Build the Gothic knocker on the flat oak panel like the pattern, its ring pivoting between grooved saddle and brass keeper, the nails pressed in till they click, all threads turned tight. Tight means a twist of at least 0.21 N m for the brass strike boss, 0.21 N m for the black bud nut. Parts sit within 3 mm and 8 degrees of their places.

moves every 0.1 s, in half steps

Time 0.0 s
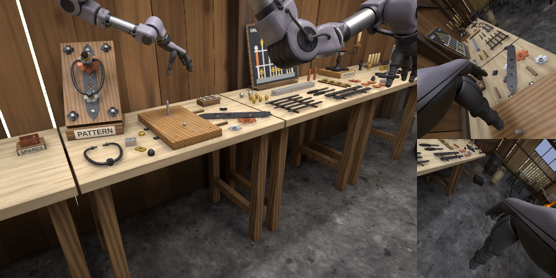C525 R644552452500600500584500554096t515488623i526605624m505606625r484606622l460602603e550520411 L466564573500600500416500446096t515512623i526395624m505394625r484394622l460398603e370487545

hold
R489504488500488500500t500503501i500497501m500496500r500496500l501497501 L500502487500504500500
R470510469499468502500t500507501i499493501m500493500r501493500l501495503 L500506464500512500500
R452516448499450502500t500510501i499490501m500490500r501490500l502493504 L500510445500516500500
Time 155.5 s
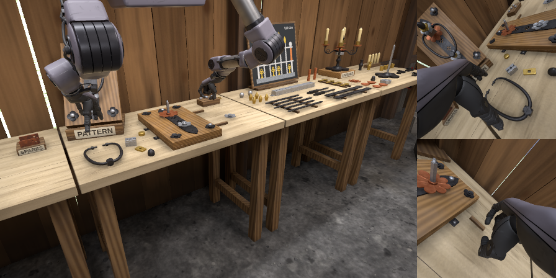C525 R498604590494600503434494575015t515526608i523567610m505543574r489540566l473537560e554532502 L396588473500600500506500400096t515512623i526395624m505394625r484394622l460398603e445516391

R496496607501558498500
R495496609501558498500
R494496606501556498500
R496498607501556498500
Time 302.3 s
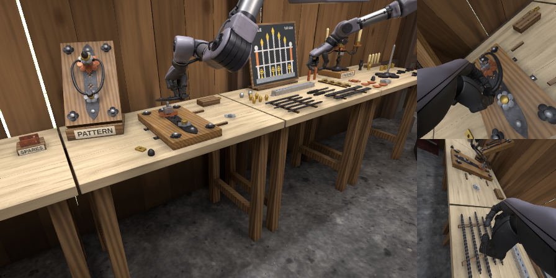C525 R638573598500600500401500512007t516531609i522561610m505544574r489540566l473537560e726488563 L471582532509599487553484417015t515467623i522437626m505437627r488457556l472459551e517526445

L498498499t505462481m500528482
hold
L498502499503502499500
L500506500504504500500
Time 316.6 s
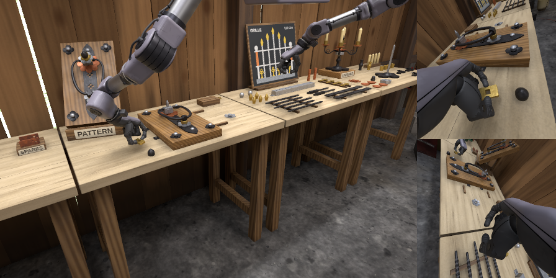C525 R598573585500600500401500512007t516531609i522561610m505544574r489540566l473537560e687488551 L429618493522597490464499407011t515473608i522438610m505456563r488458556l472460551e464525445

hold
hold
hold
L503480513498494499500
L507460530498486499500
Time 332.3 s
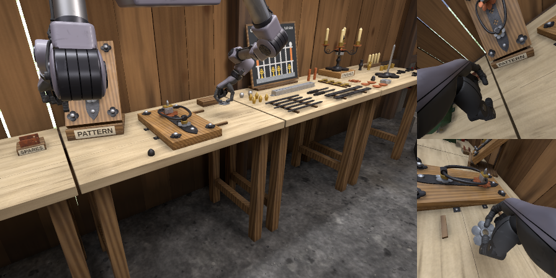C525 R516606579498597476401503517009t515529609i522560610m505545563r488543556l472539551e561528518 L379573465500600500561500421018t516477609i523431610m505457574r489460566l473462559e440527379

R400458482
R397464483499496502500
R398470481499496502500
R396472480499496502500
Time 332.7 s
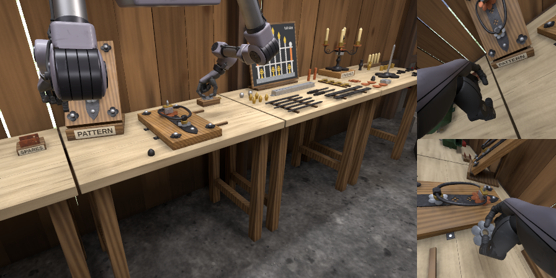C525 R497598576499597475401502514009t515529609i522560610m505545563r488543556l472539551e551536514 L379573465500600500561500421018t516477609i523431610m505457574r489460566l473462559e440527379

R395476482500496500500
R393478481502496501500
R392480480502496501500
R396484480500496500500
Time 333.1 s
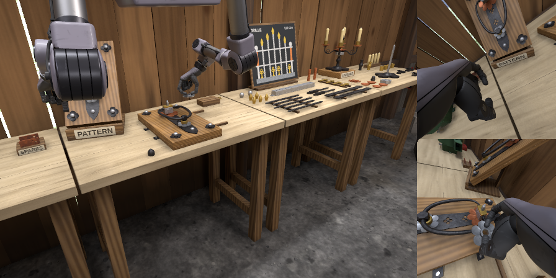C525 R472593571499597476401502511009t515529609i522560610m505545563r488543556l472539551e530543510 L379573465500600500561500421018t516477609i523431610m505457574r489460566l473462559e440527379

R396488480500494500500
R401494483
R412500484500496500500
R447512490
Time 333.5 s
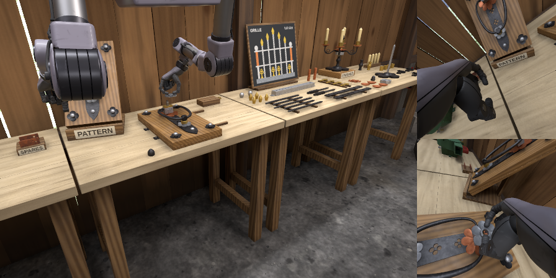C525 R451592567500597476400502508009t515529609i522560610m505545563r488543556l472539551e508544507 L379573465500600500561500421018t516477609i523431610m505457574r489460566l473462559e440527379

R479522497
R498518499
Rt503513494l500501500
R500500500
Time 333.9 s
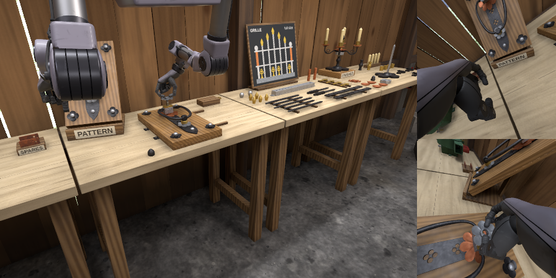C525 R448595567500597476400502508009t515529609i522560610m505545563r488543556l472539551e505544506 L379573465500600500561500421018t516477609i523431610m505457574r489460566l473462559e440527379

hold
hold
R500502500502500501500
R500504500
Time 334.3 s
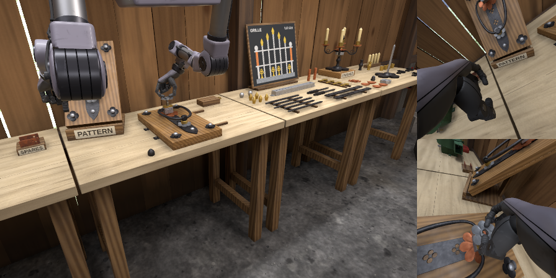C525 R448595567500597476400501508009t516529609i522560610m505545563r488543556l472540551e505544506 L379573465500600500561500421018t516477609i523431610m505457574r489460566l473462559e439527379

R500506500
R499508502
R499510502
R500510500
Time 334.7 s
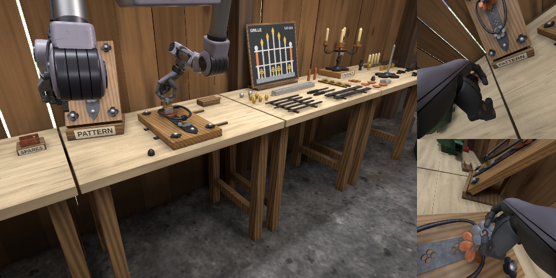C525 R448597567500597476400501508009t516529609i522560610m505545563r488543556l472540551e505544506 L379573465500600500561500421018t516477609i523431610m505457574r489460566l473462559e439527379

R501510498
R500510500
R500510500
R500508500
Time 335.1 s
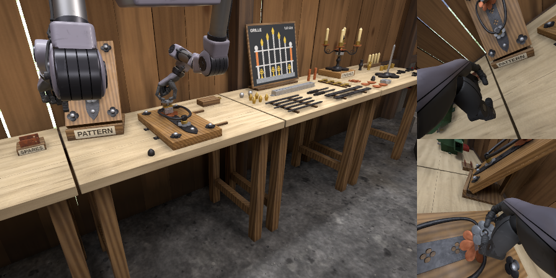C525 R448599567499597477400501508009t516529609i522560610m505545563r488543556l472540551e505544506 L379573465500600500561500421018t516477609i523431610m505457574r489460566l473462559e439527379

R500508500
R500510500
R500510500
R500510500
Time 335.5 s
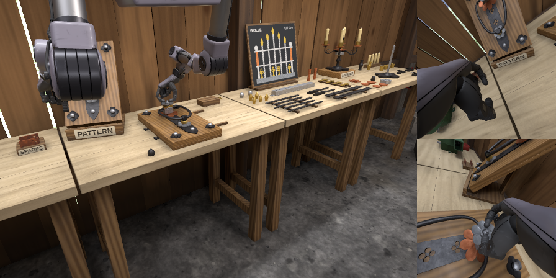C525 R448601567499597477400501508009t516529609i522560610m505545563r488543556l472540551e505544507 L379573465500600500561500421018t516477609i523431610m505457574r489460566l473462559e439527379

R500510500
R500508500
R500504500
hold
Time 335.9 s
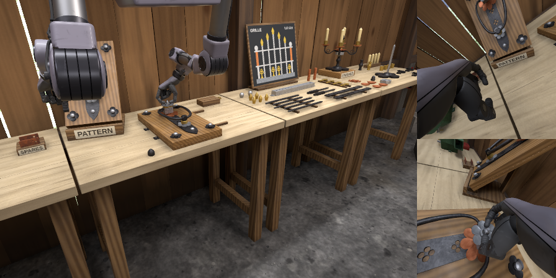C525 R448603567499597477400501508009t516529609i522560610m505545563r488543556l472540551e505544507 L379573465500600500561500421018t516477609i523431610m505457574r489460566l473462559e439527379

hold
R500500500500498500500
R499500502500494500500
R499500502500492500500
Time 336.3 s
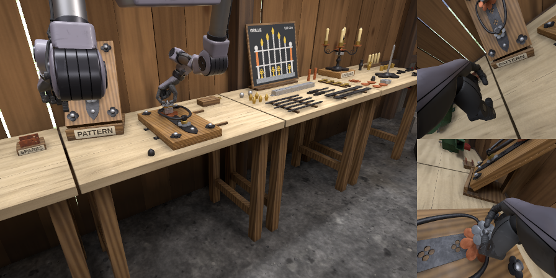C525 R448603567500597477400501507009t516529609i522560610m505545563r488543556l472540551e505544507 L379573465500600500561500421018t516477609i523431610m505457574r489460566l473462559e439527379

R499498502500492500500
R500498500500494500500
R500498500500496500500
R500502500
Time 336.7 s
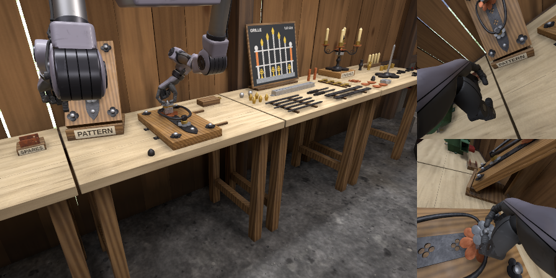C525 R448602567501597477400501501009t516529609i522560610m505545563r488543556l472540551e504543509 L379573465500600500561500421018t516477609i523431610m505457574r489460566l473462559e440527379

hold
R500502500
hold
hold
Rt501507498i500494497
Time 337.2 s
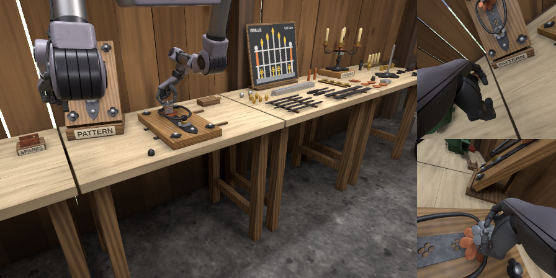C525 R448603567501597477400501501009t516529609i522560610m505545563r488543556l472540551e504543509 L379573465500600500561500421018t516477609i523431610m505457574r489460566l473462559e440527379

Rt500499500i500499500
R500502500i500501500
R500498500t500499500
R500482500t500498500i500502500
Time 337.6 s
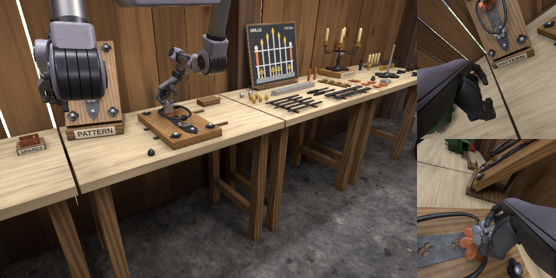C525 R448603567501597477400501501010t516528609i522560610m505545563r488543556l472540551e504543509 L379573465500600500561500421018t516477609i523431610m505457574r489460566l473462559e439527379

R500462500t500499500i500503500m500499503r500499503l500499502
R500454500t500497500i501506500m500499506r500498506l500499504
R500456500t500496500i501507500r500497507l500499504
R500474500t500497500m500500506r500498506l500499505
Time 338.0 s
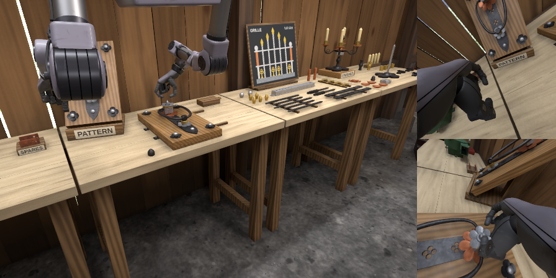C525 R448595567501597477400501501014t516526609i522565610m505544567r488541560l473539554e504543508 L379573465500600500561500421018t516477609i523431610m505457574r489460566l473462559e439527379

R500490500m500500506r500499505l500499504
Rl500499504
Rt500501500
Rm500500501 B500499500
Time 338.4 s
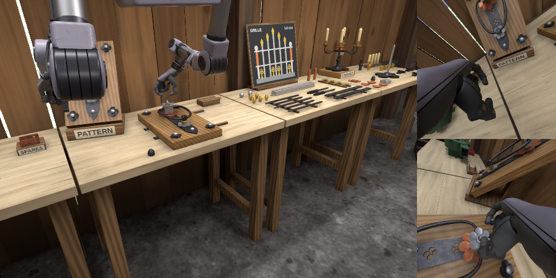C525 R448593567501597477400501501018t516524609i523569610m505544574r489540566l473538559e505543508 L379573465500600500561500421018t516477609i523431610m505457574r489460566l473462559e439527379

B502495500
B505486500
B508476500
B511467500
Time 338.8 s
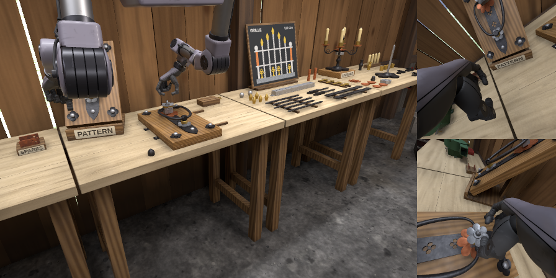C525 R451593571501597477400501501017t516525609i523569610m505544574r489540566l473538559e508543512 L382573469500600500561500421018t516477609i523431610m505457574r489460566l473462559e443527383

B514458500
B517450500
B520444500
B521440501
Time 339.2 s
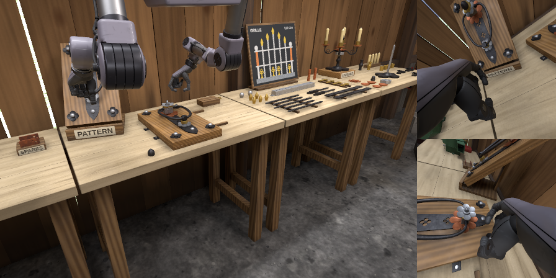C525 R463593585501597477400501501017t516525609i523569610m505544574r489540566l473538559e522543529 L394573483500600500561500421018t516477609i523431610m505457574r489460566l473462559e457527399

B522438501
R500500500 B522436500
B523434500
B522436500
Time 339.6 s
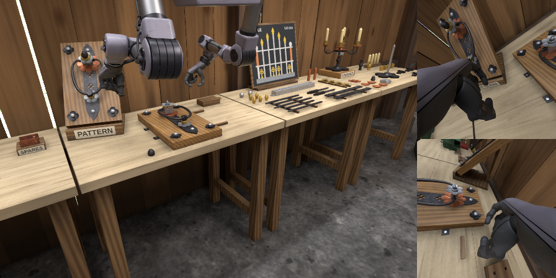C525 R483593610501597477400501501017t516525609i523569610m505544574r489540566l473538559e540543551 L414573508500600500561500421018t516477609i523431610m505457574r489460566l473462559e475527422

B521439500
B519444500
B518449501
B516457501
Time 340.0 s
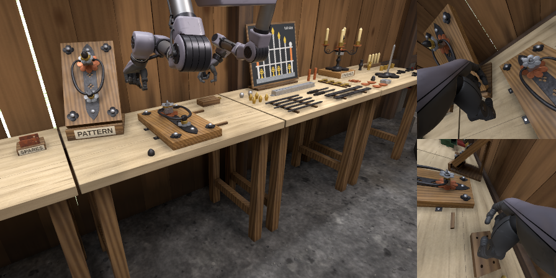C525 R498593629501597476400501501017t516525609i523569610m505544574r489540566l473538559e556543572 L429573526500600500561500421018t516477609i523431610m505457574r489460566l473462559e492527442

B512465500
B509474500
B506483500
hold
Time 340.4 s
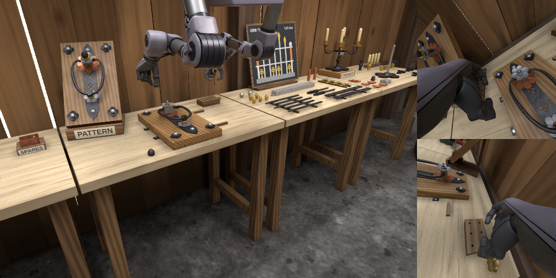C525 R508593641501597477400501501017t516525609i523569610m505544574r489540566l473538559e564543582 L439573538500600500561500421018t516477609i523431610m505457574r489460566l473462559e500527452

hold
hold
hold
hold
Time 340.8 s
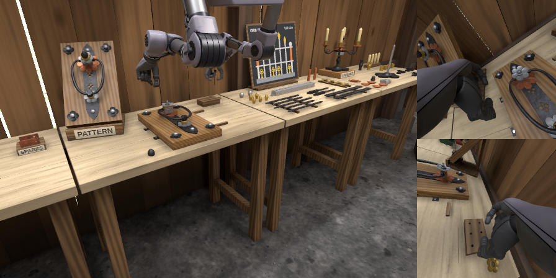C525 R508593641501597476400501501017t516525609i523569610m505544574r489540566l473538559e564543582 L439573538500600500561500421018t516477609i523431610m505457574r489460566l473462559e500527452

hold
hold
R507510521500514500500
R514522545498528499500
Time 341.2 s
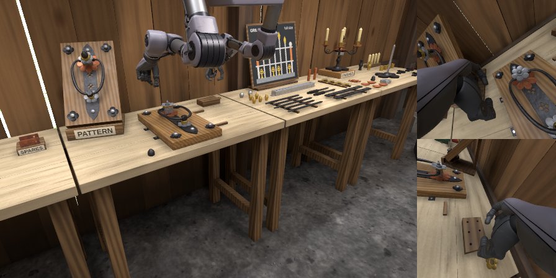C525 R509594644500597476400501508017t516525609i523569610m505544574r489540566l473538559e565543582 L439573538500600500561500421018t516477609i523431610m505457574r489460566l473462559e500527452

R518534563498538499500
R519542570500542500500
R519550565500540500500
R516552557500536500500
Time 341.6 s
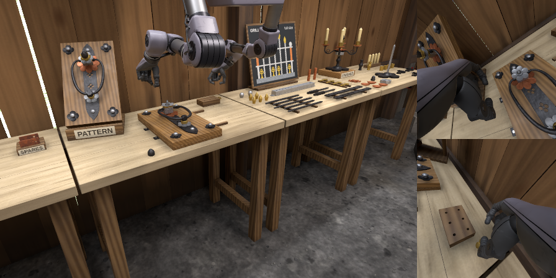C525 R512604658493597476407502536017t516525609i523569610m505544574r489540566l473538559e569542589 L439573538500600500561500421018t516477609i523431610m505457574r489460566l473462559e500527452

R511546537500524500500
R505538518501512498500
R502522505
R500508500502502501500
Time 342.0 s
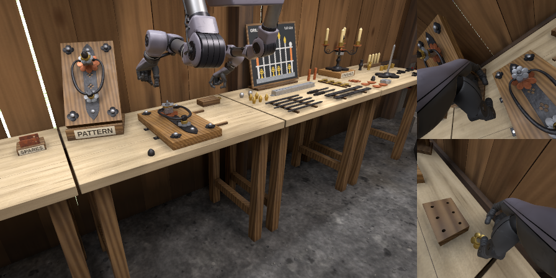C525 R513610661492597476410503543017t516525609i523569610m505544574r489540566l473538559e568541593 L439573538500600500561500421018t516477609i523431610m505457574r489460566l473462559e500527452

hold
hold
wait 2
R498500499
hold
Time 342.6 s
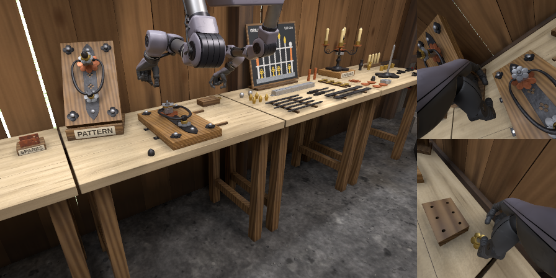C525 R513610661491597477410502544017t516525609i523569610m505544574r489540566l473538559e569541592 L439573538500600500561500421018t516477609i523431610m505457574r489460566l473462559e500527452

R498500499
hold
hold
R500526500
R502550501
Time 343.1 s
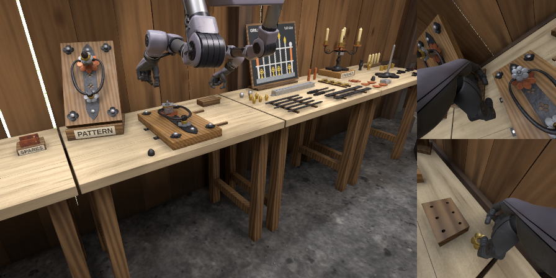C525 R513612661491597477410502544017t516525609i523569610m505544574r489540566l473538559e568541593 L439573538500600500561500421018t516477609i523431610m505457574r489460566l473462559e500527452

R502556501
R499546502501500498500
R500538500
R500530500t500501500i500498500
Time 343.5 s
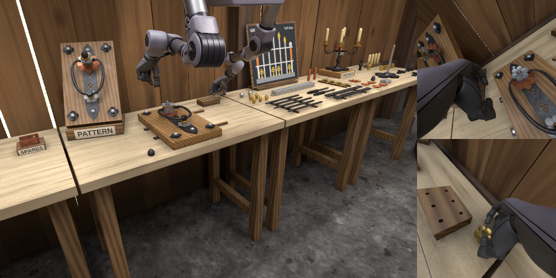C525 R513622661492597477410503543017t516525609i523569610m505544574r489540566l473538559e565538597 L439573538500600500561500421018t516477609i523431610m505457574r489460566l473462559e500527452

R502518501t499504500i499495500
hold
Rt500504500i500495500
Ri499495500
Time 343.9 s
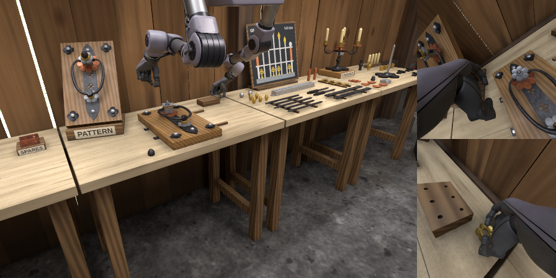C525 R513625661492597477410503543011t515528609i522564610m505544574r489540566l473538559e564538599 L439573538500600500561500421018t516477609i523431610m505457574r489460566l473462559e500527452

Ri499495500
Rt500502500i500495500
Rt500500499i500498499
Rt501506497i500494496m500500498r500500498l500500498
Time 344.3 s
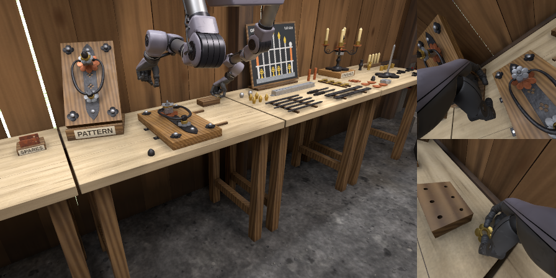C525 R513625661492597477410503544008t516529609i522560611m505544574r489540566l473538559e564538599 L439573538500600500561500421018t516477609i523431610m505457574r489460566l473462559e500527452

R500492500t501510495i499491494m500500497r500500497
R500482500t501512495i499490494m500500497l500500497
R500470500t501514494i499488493m500500497r500500497
R500458500m500500497r500500497l500500498
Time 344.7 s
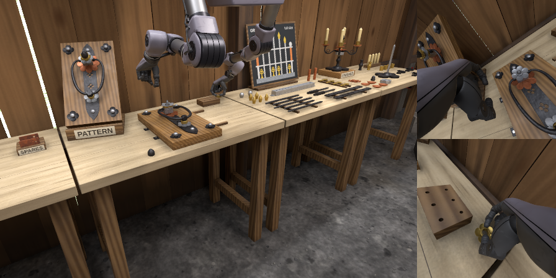C525 R514622661492597477410503543008t515529609i522560610m505544571r489540563l473538556e565539596 L439573538500600500561500421018t516477609i523431610m505457574r489460566l473462559e500527452

R500440500m500500497l500500498
R500428500m500500497r500500497l500500498
R500420500
R500422500m500500497r500501497l500501498
